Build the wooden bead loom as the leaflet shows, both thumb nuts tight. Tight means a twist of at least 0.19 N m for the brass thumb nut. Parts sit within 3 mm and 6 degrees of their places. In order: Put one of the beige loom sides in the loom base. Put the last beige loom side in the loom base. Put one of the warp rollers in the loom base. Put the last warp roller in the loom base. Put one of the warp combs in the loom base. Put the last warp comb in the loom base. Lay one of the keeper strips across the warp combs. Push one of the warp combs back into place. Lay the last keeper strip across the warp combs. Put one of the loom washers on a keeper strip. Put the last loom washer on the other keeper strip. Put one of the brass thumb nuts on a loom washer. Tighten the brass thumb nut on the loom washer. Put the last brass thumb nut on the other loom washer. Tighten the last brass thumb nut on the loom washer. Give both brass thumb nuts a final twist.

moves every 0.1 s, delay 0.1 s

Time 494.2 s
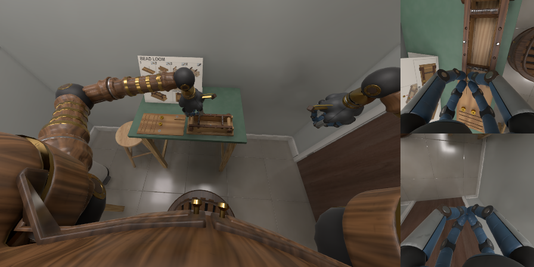C560 R641631343518595525570469564005t500487678i511500679m500512678r488500678e671584233 L487652378511595528574511434008t500514679i517500679m500486679r486500679e378592335

L449511529499491499500i495500500e471505476
L451516527497492497500t500497498i495500497m500505497r506500497e474509475
L457523523497494495500t500499500i497500500m500501500r501500500e477516473
L465528518497495493500e482521474
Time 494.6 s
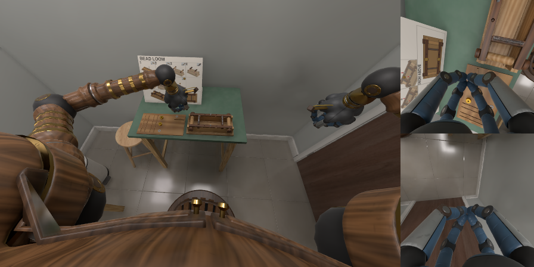C560 R641631343518595525570469564005t500487678i511500679m500512678r488500678e671584232 L466659390512596526582506442004t500512679i513500679m500488679r488500679e365596323

L478529511499497494500e490521480
L489527505501498497500
L496520501
L499513500
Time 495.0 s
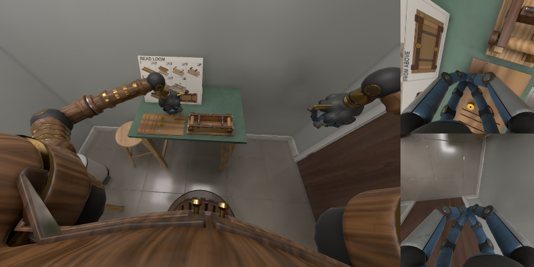C560 R641631343518595525570469564005t500487678i511500679m500512678r488500678e671584232 L460671394516595525584500445005t500512680i513500680m500487679r487500679e362604316

L500508499
L499504499
L499502499
hold
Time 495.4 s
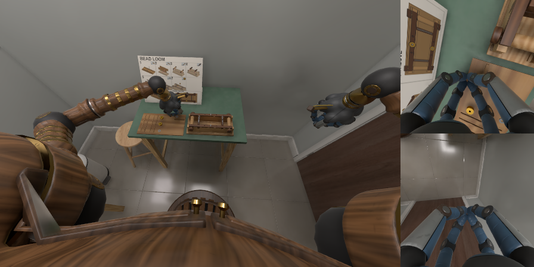C560 R641631343518595525570469564005t500487678i511500679m500512678r488500678e671584233 L460673394516595526584501445005t500512680i513500680m500487679r487500679e363606316

L499500499500500499500
hold
hold
hold
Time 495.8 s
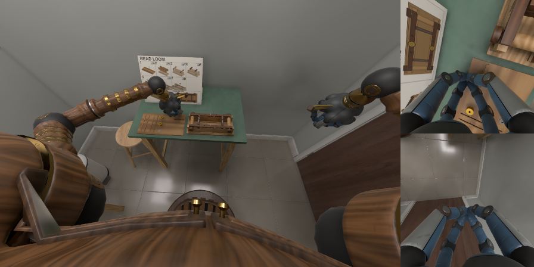C560 R641631343518595525570469564005t500487678i511500679m500512678r488500678e671584233 L460674394517595526584500445005t500512680i513500680m500487679r487500679e362606315

L500506499
L499513499e502504500
L499513499
L499508499
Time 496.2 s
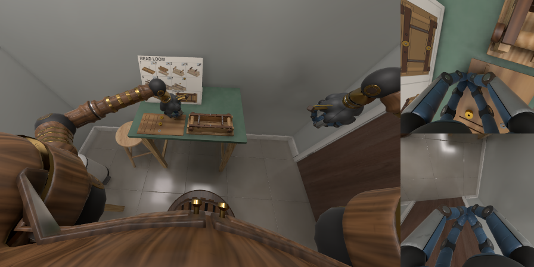C560 R641631343518595525570469564005t500487678i511500679m500512678r488500678e671584233 L460678394517595526584500445005t500512680i513500680m500487679r487500679e363608315

L499504499
hold
hold
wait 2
L499503499
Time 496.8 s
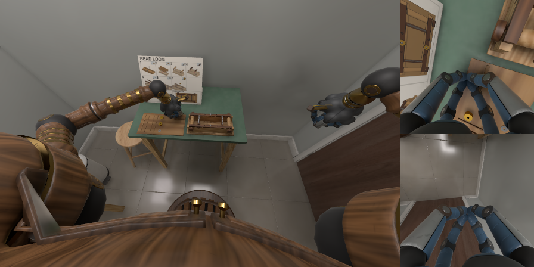C560 R641631343518595525570469564005t500487678i511500679m500512678r488500678e671584233 L460678394517595526584500445005t500512680i513500680m501487679r489500678e363608315

L495503499
L490502498
L487502498
L487502497
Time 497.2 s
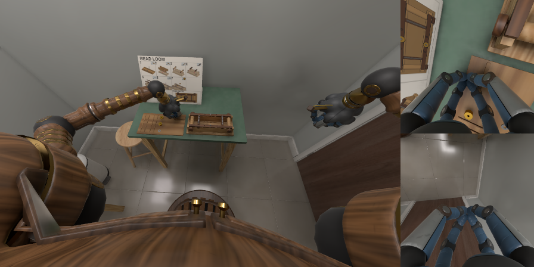C560 R641631343518595525570469564005t500487678i511500679m500512678r488500678e671584233 L457679393517595526584500445006t500512680i513500680m501487680r490500678e361609312

L487502497
L487502497
L488502498e495496496
L490502498t500500499
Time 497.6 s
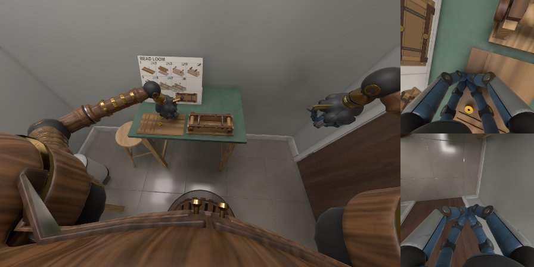C560 R641631343518595525570469564005t500487678i511500679m500512678r488500678e671584233 L452679393517595526584500445006t500513680i513500680m501487680r490500678e358608309

L493502498
hold
Lr497499502
Lr496499502
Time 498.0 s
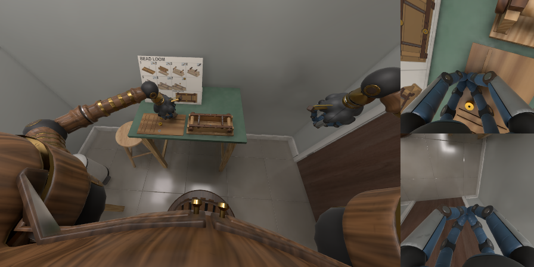C560 R641631343518595525570469564005t500487678i511500679m500512678r488500678e671584233 L450679392517595526584500445006t500513679i513500680m501487680r490500677e357607308

hold
L500498499t500504500i503500499m499497500r490499503
L500490500t500510500i509500499m499491499r483499503
L500480500i510500499m500491499r481499502
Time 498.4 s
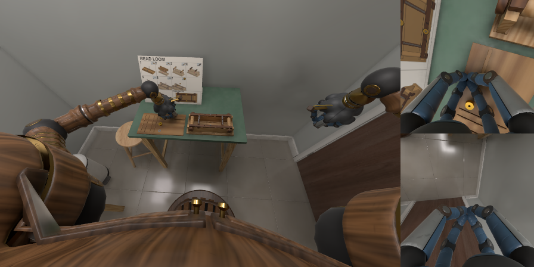C560 R641631343518595525570469564005t500487678i511500679m500512678r488500678e671584233 L450677392517595526584500445014t500518679i515500679m500484679r482500679e357607309

L500469499m500493500r491500500e497486505
L499465499r500501499e496481506
L500468499r504501499e497483506
L500475500e499487506
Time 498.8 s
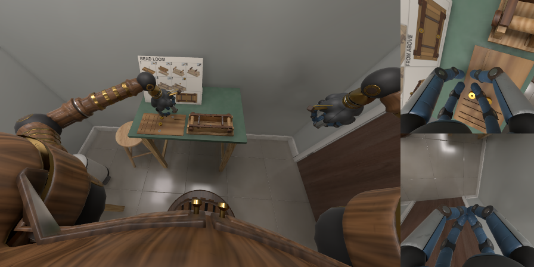C560 R641631343518595525570469564005t500487678i511500679m500512678r488500678e671584233 L450664392517595526584500445026t500523679i523500679m500478679r475500679e355600310

L499484500e500491505
L499491499
L499496499
hold
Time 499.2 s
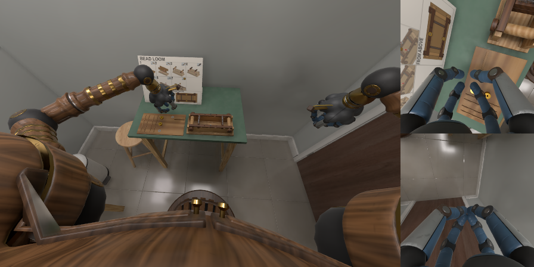C560 R641631343518595525570469564005t500487678i511500679m500512678r488500678e671584233 L450659392517595526584500445026t500523679i523500679m500478679r477500679e355597311

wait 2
Lt500508503i513500505m500491503r488500505
Lt500534508i538500509m500465508r455500509
Lt500560506i587500499m500439506r413500499
Lt500567498i600500479m500436500r405500482
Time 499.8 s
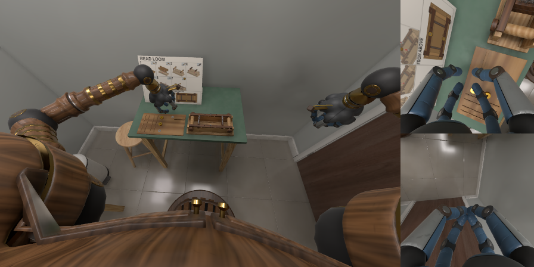C560 R641631343518595525570469564005t500487678i511500679m500512678r488500678e671584233 L450659392517595526584500445071t500547686i549500687m500456685r448500687e355597311

Lt500547493i572500476m500446492r433500477
Lt500527492r468500483
Lt500513496i516500489r484500489
Lt500506498i511500491r487500490
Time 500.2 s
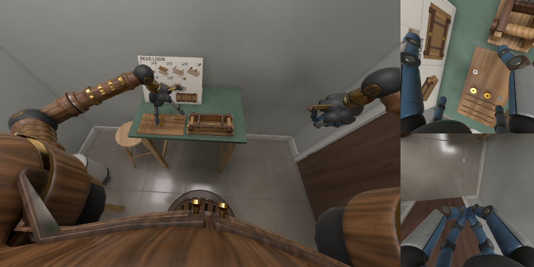C560 R641631343518595525570469564005t500487678i511500679m500512678r488500678e671584233 L450659392517595526584500445195t500608680i637500665m500393680r365500666e355597311

hold
L499499500501502500500t500489500m500504500
L498497503501505502500t500486500m500510500
L496496506502508504500t500488500m500511500
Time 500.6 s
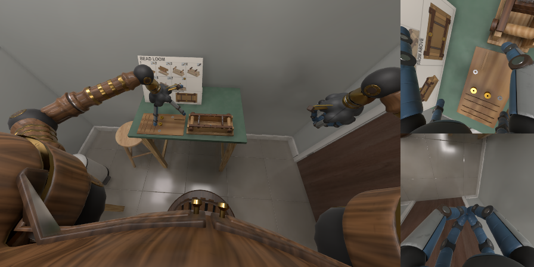C560 R641631343518595525570469564005t500487678i511500679m500512678r488500678e671584233 L450659393517595526582501443191t500604679i646500658m500394679r354500658e355596312

L496497505503512506500t500493499m500510499
L496498504503514507500t500495500m500510500
L497498502503514506500t500495500m500511500e501485507
L498499501502513505500t500494500m500511500
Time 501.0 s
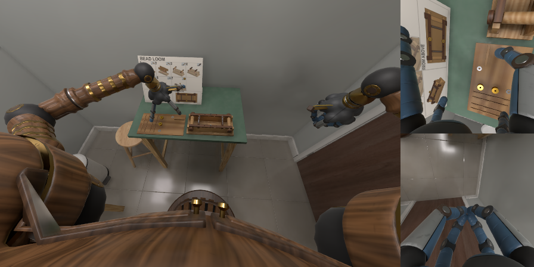C560 R641631343518595525570469564005t500487678i511500679m500512678r488500678e671584233 L449658395513595527570510429165t500593679i646500657m500408679r354500658e355591314

L498499501502511505500t500493500m500511500
L498500500502510504500t500493500m500511500
L498500500501510504500t500493500m500511500
L498500500501509504500t500492500m500511500
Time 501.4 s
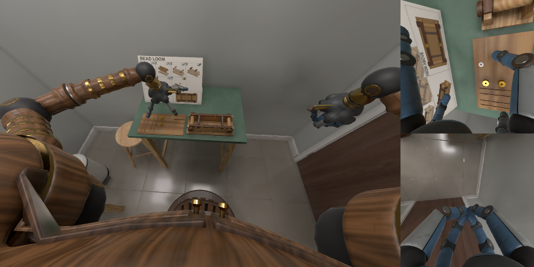C560 R641631343518595525570469564005t500487678i511500679m500512678r488500678e671584233 L448658396511596527556517419142t500584679i646500657m500422679r354500658e355587316

L499500500501509503500t500492500m500512500
L499500499501509503500t500492500m500512500
L499499500501509504500t500492500m500512500
L499499500501509504500t500492500m500512500
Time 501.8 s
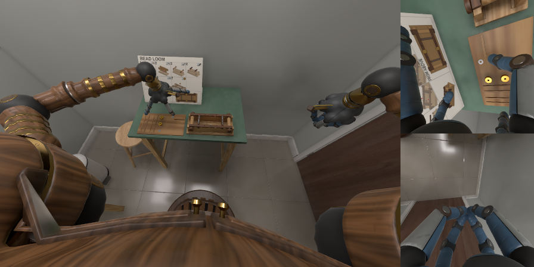C560 R641631343518595525570469564005t500487678i511500679m500512678r488500678e671584233 L448658396510596527542521412118t500574679i646500657m500437679r354500658e356585317

L499500500500508503500t500489500m500513500e502491505
L499501499500509503500t500488500m500513499
L499501499500509503500t500488500m500513494
L499500499500509503500t500488500m500513489
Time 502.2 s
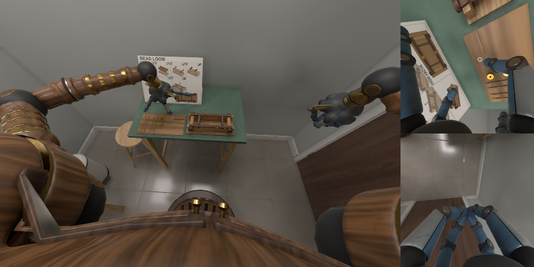C560 R641631343518595525570469564005t500487678i511500679m500512678r488500678e671584233 L447658396508596526528523407088t500560679i646500657m500452679r354500658e356581318

L499500500500510504500t500488500m500511486
L499501500500510504500t500488495m500511490
L499501499500510503500t500488490m500511495
L498501499500511504500t500490488m500509498
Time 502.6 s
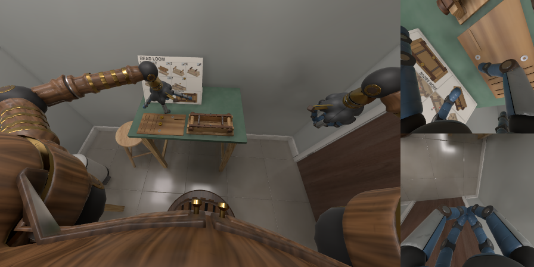C560 R641631343518595525570469564005t500487678i511500679m500512678r488500678e671584232 L447659396507597525512524404056t500544676i646500657m500468664r354500658e357579320

L498501499500513504500t500488489e503490505
L499502499499515504500t500489494
L500503498499517505500t500492497m500501500
L500504498498519506500t500495499
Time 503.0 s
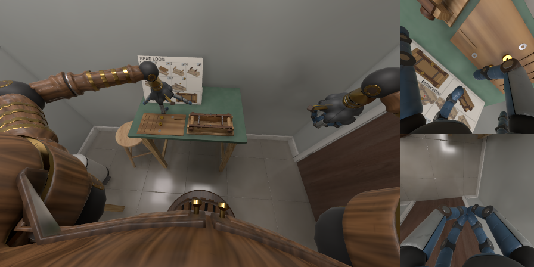C560 R641631343518595525570469564005t500487678i511500679m500512678r488500678e671584233 L447660396506597523490523403034t500529663i646500657m500475663r354500658e358576322

L500505498497522506500t500500501
L501507497496524506500t500506501i498500502m500504498r501500501e510492511
L502509496495525506500t500504500i499500500m500500501r500500499e512491513
L502510495493525505500t500496499m500499500
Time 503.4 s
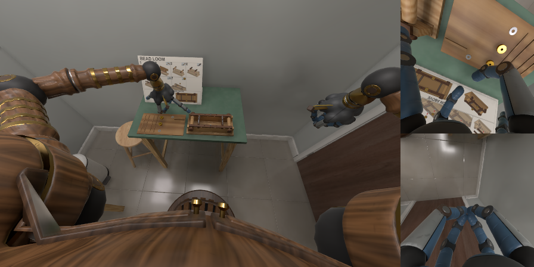C560 R641631343518595525570469564005t500487678i511500679m500512678r488500678e671584232 L448663395503599516455516412034t500530664i646500658m500477662r355500658e362572326

L503513493492524504500t500495498m500501499r499500499
L505516493492521503500t500498499i504500497m500499500
L506519492493515502500t500499500m500501500
L506520493495510502500t500498499i503500497m500503499r498500498
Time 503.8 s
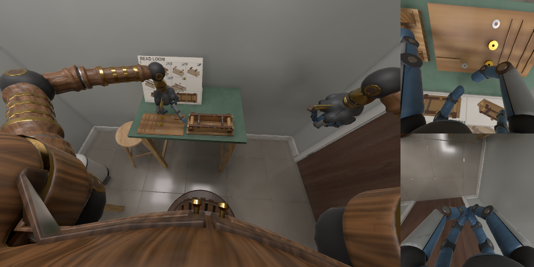C560 R641631343518595525570469564005t500487678i511500679m500512678r488500678e671584232 L449670392501600504427503432031t500527662i642500661m500476662r357500660e367574330

L503517495497505501500t500496498i498500502m500506497r503500502e509506507
L501512497t500499501i504500496m500498501r496500496e507505505
L499506499i505500496r497500497
L500503499r497500497
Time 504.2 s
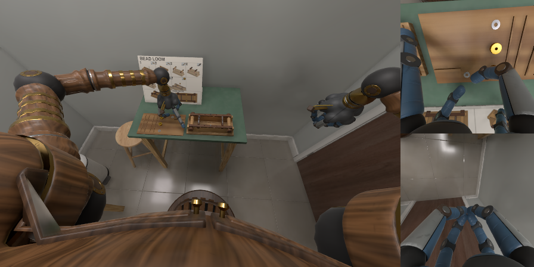C560 R641631343518595525570469564005t500487678i511500679m500512678r488500678e671584232 L451677390500600499422500437026t500524662i643500660m500478661r360500663e369577332

L499502499r497500497
Lr497500497
Lr495500496
hold
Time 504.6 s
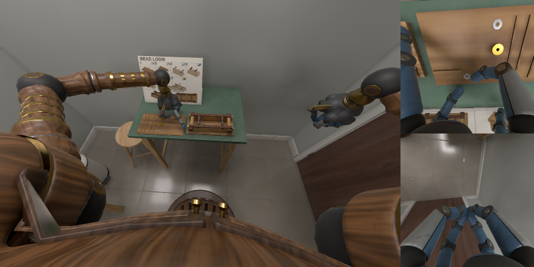C560 R641631343518595525570469564005t500487678i511500679m500512678r488500678e671584232 L451678390500600500422500437029t500525663i646500658m500475663r363500665e369577332

Lr494500495
Lr495500496
Lr496500496
hold
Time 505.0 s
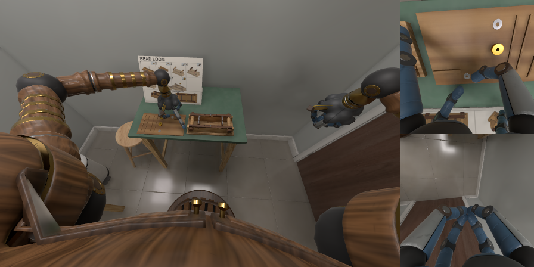C560 R641631343518595525570469564005t500487678i511500679m500512678r488500678e671584232 L451678390500600500422500437030t500525663i646500658m500475663r356500660e369577332

L500502499
L500509499
L500513499
L499512499
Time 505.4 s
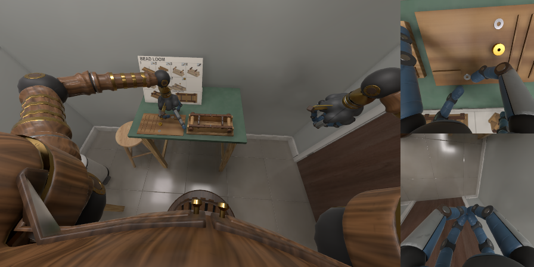C560 R641631343518595525570469564005t500487678i511500679m500512678r488500678e671584232 L451681390500600500423500437030t500525663i646500658m500475663r354500658e370580332

L499508499
L499503499
hold
hold
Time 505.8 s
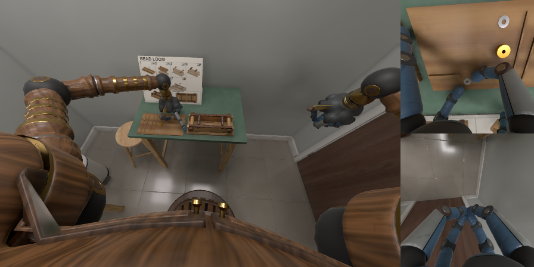C560 R641631343518595525570469564005t500487678i511500679m500512678r488500678e671584232 L451684390500600500422500437030t500525663i646500658m500475663r354500658e370581332

Lt500495500m500504500
Lm500505500
Lt500495500m500505500
Lt500495500m500505500
Lt500495500m500505500
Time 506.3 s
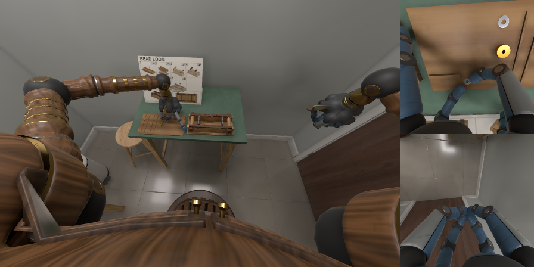C560 R641631343518595525570469564005t500487678i511500679m500512678r488500678e671584232 L451684390500600500422500437019t500519663i646500658m500480663r354500658e370581332

Lt500494500m500505500
Lt500494500m500505500
Lt500499499m500501499
L499501499t500498497i498500501m500505496r502500502
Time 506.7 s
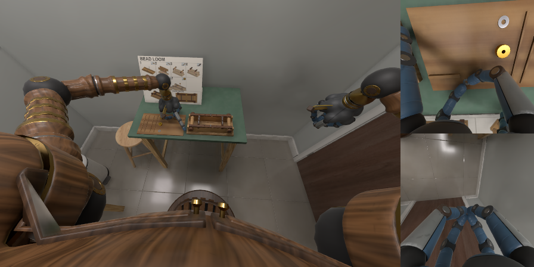C560 R641631343518595525570469564005t500487678i511500679m500512678r488500678e671584232 L451683390500600500423500437010t500514665i646500658m500484665r354500658e370581332

Lt500497496i494500505m500507494r507500506
Li492500506r508500506
L500501499i492500506m500506496r508500506
Li492500506r508500506
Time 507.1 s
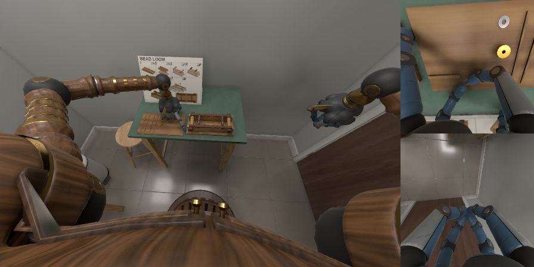C560 R641631343518595525570469564005t500487678i511500679m500512678r488500678e671584232 L451684390500600500423500437011t500514663i639500663m500484663r362500663e370581332

L499501499i492500505r508500505
Li492500505r508500505
L499501500i492500505r508500505
hold
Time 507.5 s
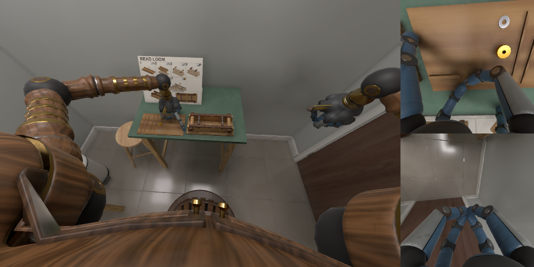C560 R641631343518595525570469564005t500487678i511500679m500512678r488500678e671584232 L451684390500600499422500437011t500515663i634500666m500484663r370500669e370582332

Li493500505r507500504
Li492500505r508500504
L499498499
L499489499
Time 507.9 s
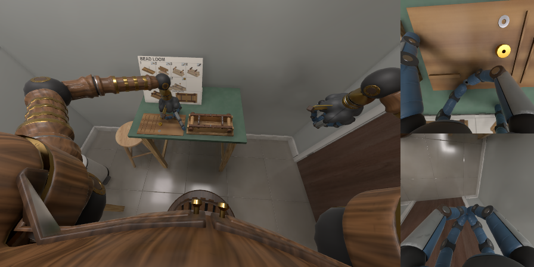C560 R641631343518595525570469564005t500487678i511500679m500512678r488500678e671584233 L451683391500600499422500437011t500515663i631500668m500484663r375500672e370581332

L500476499502501500500i493500504r504500503
L502459498504504500500i494500504m501506496e495477499
L508448496508507500500e492467497
L518445494515509500500e491467495
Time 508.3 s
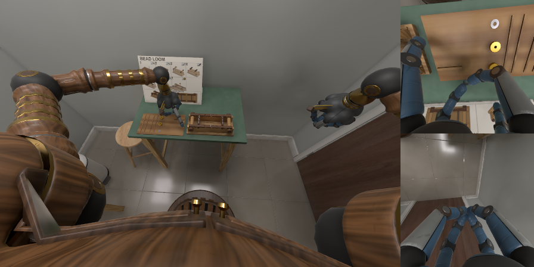C560 R641631343518595525570469564005t500487678i511500679m500512678r488500678e671584232 L453667390500600507419504442011t500515663i623500674m500484663r379500675e367571330

L531448492518512499500e498472499
L543457491515514499500e509480508
L551468490509515499500e522485518
L558479490504515500500e534490526
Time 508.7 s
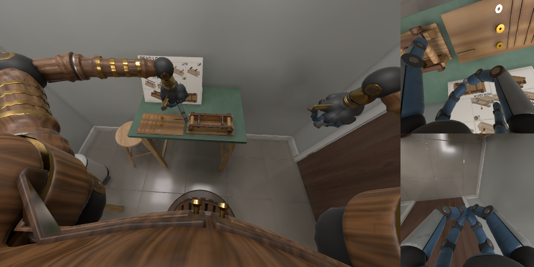C560 R641631343518595525570469564005t500487678i511500679m500512678r488500678e671584233 L471647388505596528409516461011t500515663i622500674m500484663r379500675e370561334

L561487491500515501500e545494531
L562496490494515502500e551501532
L561501491489515504500e561504533
L558510491485513506500e570510532
